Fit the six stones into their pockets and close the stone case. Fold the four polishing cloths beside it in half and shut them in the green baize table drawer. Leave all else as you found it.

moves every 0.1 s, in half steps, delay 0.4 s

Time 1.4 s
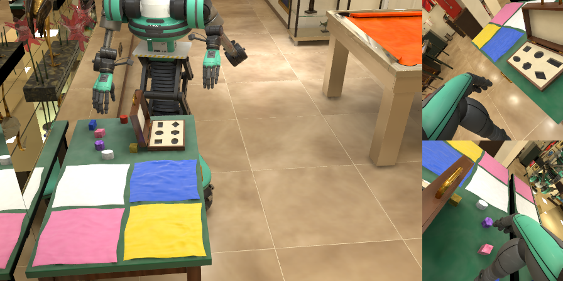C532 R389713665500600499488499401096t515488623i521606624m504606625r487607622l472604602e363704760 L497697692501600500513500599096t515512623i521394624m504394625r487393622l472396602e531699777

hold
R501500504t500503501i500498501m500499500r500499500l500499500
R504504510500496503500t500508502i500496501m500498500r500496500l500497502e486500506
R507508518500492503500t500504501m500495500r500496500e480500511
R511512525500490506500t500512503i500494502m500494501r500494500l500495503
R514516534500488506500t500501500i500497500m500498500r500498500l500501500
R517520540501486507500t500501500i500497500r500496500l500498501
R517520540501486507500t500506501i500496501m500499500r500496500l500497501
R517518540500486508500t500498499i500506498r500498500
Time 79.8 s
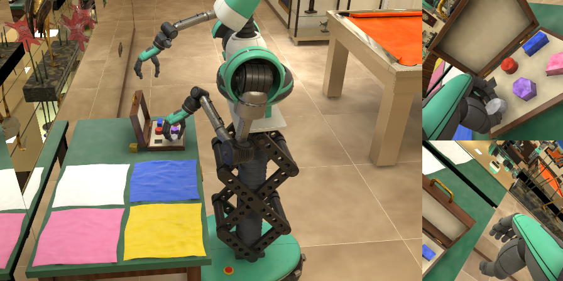C532 R430692696500600500402500481052t515513625i521580626m504580626r488581622l472583609e523633748 L461739637498599487600503508022t515470624i521434625m504433625r488438622l473436610e524712571

Lt500493498i500505499m500503499
Lt501500500i500501500m500501500
Lt500501500i500499500m500499500r500499500l500499500
Lt500501500i500498500m500498500r500498500l500498500
Lt500502500i500498500m500498500r500497500l500497500
Lt500503500i500497500m500497500r500496500l500496500
Lt500506500i500496500m500496500r500491500l500491500
L499500499m500497500r500492500l500491500
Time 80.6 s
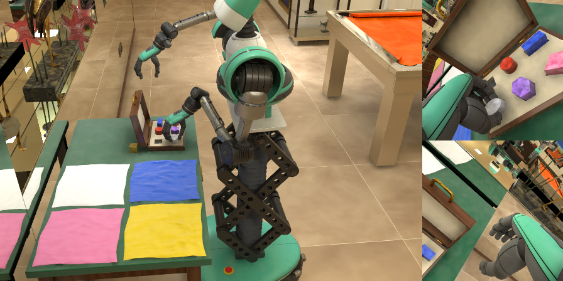C532 R430692696500600500402500481052t515513625i521580626m504580626r488581622l472583609e523633748 L461739637498599487600503507026t515472624i521432625m504431625r488437622l473435610e524712571

Lt500504500
hold
L500492500t501502501i500499500r500499500
L500480500
L500462497m500499500r500499500
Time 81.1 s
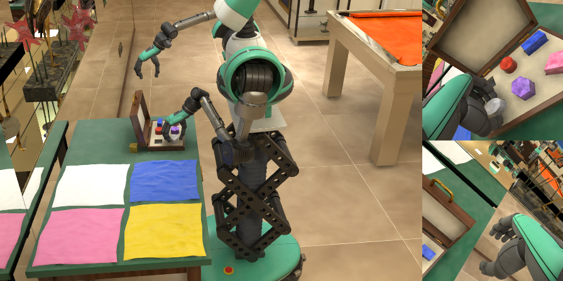C532 R430692696500600500402500481052t515513625i521580626m504580626r488581622l472583609e523633748 L461739637498599487600503508036t514478624i521427625m504427625r488427622l473424610e524712571

L497444492500504500500
L491442477501514499500t500501500i500499500r500499500l500499500
L486458460506524497500
L481476448507530496500i500499500m501499500r500499500e491500432
L480484444507532496500t500501500
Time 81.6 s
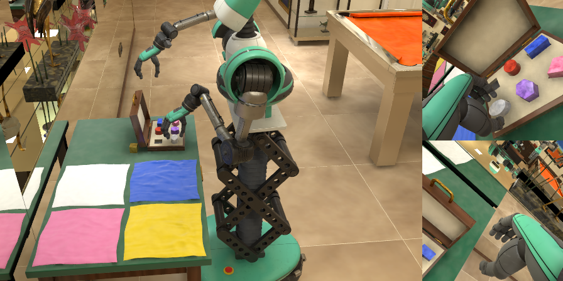C532 R430692696500600500402500481052t515513625i521580626m504580626r488581622l472583609e523633748 L461732637498599487600503507039t515480625i521426625m503426625r488426622l473424610e523711572

L478486445508534497500t500501500i500499500m500499500r500499500l500499500
L480488446508534497500
L480488446507532499500t500501500i500499500m500499500r500499500l500499500
L479488448506532497500
L473490453507532496500t500501500i500499500m500499500r500499500l500499499
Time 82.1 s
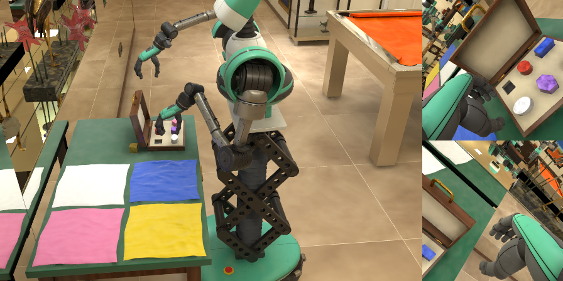C532 R430692696500600500402500481052t515513625i521580626m504580626r488581622l472583609e523633748 L456725625499600494598500481041t515481625i521425625m504425625r488425622l473423610e521711556

L463494461508532497500
L455498469508532497500t500501500m500499500r500499500l500499500
L450498473507534496500
L448500476508534494500t500501500i500499500l500499500
L446500475508532494500
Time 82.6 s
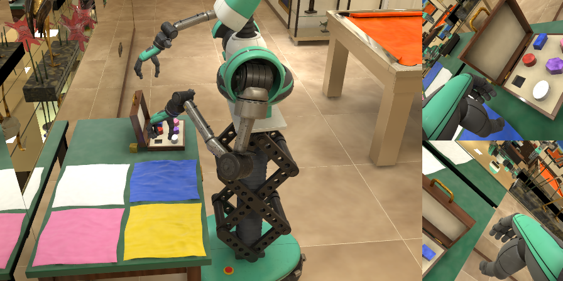C532 R430692696500600500402500481052t515513625i521580626m504580626r488581622l472583609e523633748 L449722613500600500588500453044t515482625i521424625m504424625r488423622l472422609e520707540

L446500475508532497500t500501500r500499500
L448500476508532497500
L448500479507532496500t500501500m500499500
L449500483507532496500
L448500490507532496500
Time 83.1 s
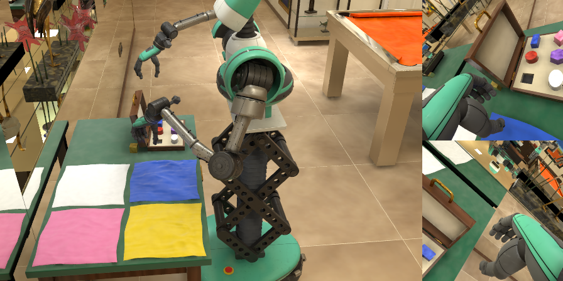C532 R430692696500600500402500481052t515513625i521580626m504580626r488581622l472583609e523633748 L437722607505600506573500431045t515483625i521423625m504423625r488423622l472420609e512702535

L448502502507532496500
L449504509506532494500i500499500l500499500
L449506514506534494500
L451506516504534493500
L452506517504532493500
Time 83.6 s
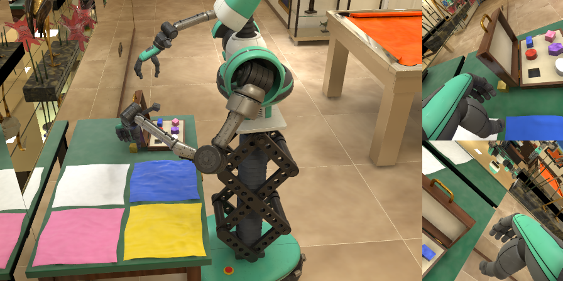C532 R430692696500600500402500481052t515513625i521580626m504580626r488581622l472583609e523633748 L424722603511599510550503413046t515484625i521423625m504422625r488422622l472420609e500697535

L459508527503532494500
L472514545503530494500
L492522562501528496500
L509530573501524496500
L519536566500518497500e483478554
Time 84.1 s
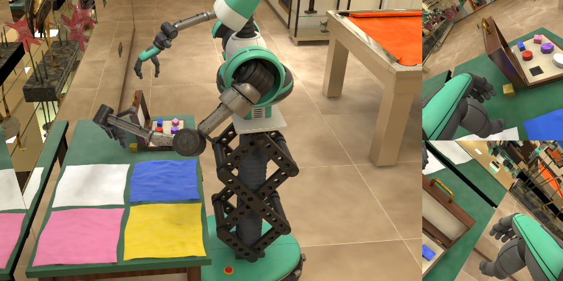C532 R430692696500600500402500481052t515513625i521580626m504580626r488581622l472583609e523633748 L412724607521597510523506403047t515484625i521422625m504422625r488422622l472419609e483688547

L523536548500510497500e493490527
L520532525500504500500e501502504
L514524514e506508497
L509512506e504506496
Le501504499
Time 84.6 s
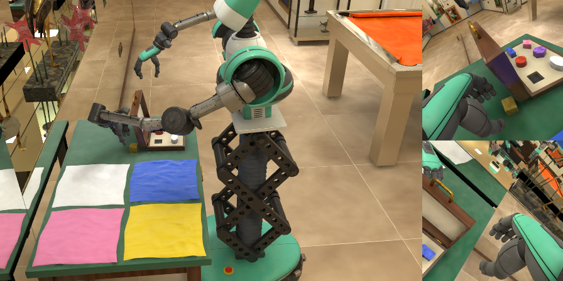C532 R430692696500600500402500481052t515513625i521580626m504580626r488581622l472583609e523633748 L413732624527596506501506400047t515484625i521422625m504422625r488422622l472419609e472677566

L501500501
hold
hold
L501504499
L504510499t500499500l500501500
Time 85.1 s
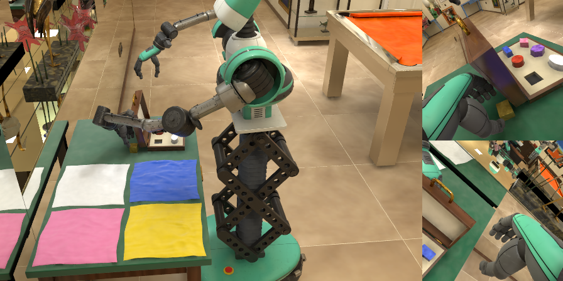C532 R430692696500600500402500481052t515513625i521580626m504580626r488581622l472583609e523633748 L415735625527596506500507400047t515484625i521422625m504422625r488422622l472419609e473678565

L510518499i500501500m500501500
L513522499r500501500l500501500
L513524499501500499500t500495499i499502500l500501500
L510520499t500499500m500501500
L507514499t500501500
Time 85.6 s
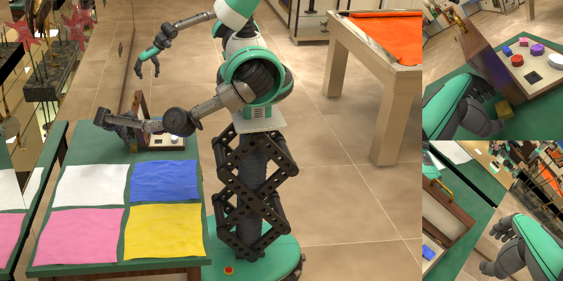C532 R430692696500600500402500481052t515513625i521580626m504580626r488581622l472583609e523633748 L415736626527596506500507400047t515484625i521422625m504422625r488422622l472420609e473679565

L504508499
Lt500501500
hold
L500500500t500497500i500502500m500503500r500503500l500504500
Lt500492500i500508500m500508500r500508500l500509500
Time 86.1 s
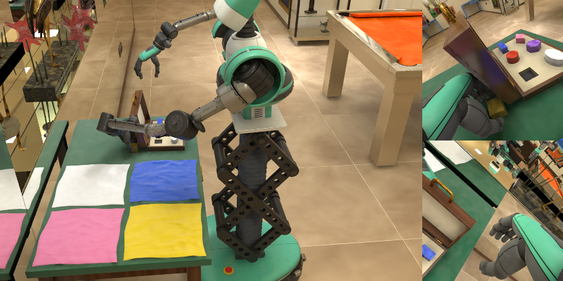C532 R430692696500600500402500481052t515513625i521580626m504580626r488581622l472583609e523633748 L418742625528596507500507400044t515483624i521424625m504424625r488423622l472421609e475682565

Lt500488500i500511500m500512500r500512500l500513500
Lt500495500i501505500m500505500r500506500l500505500
Lt501497499m500500499r500504500l501502500
Lt501490497i500503499m500500499
Lt502483495i499507498m500503498
Lt501485496
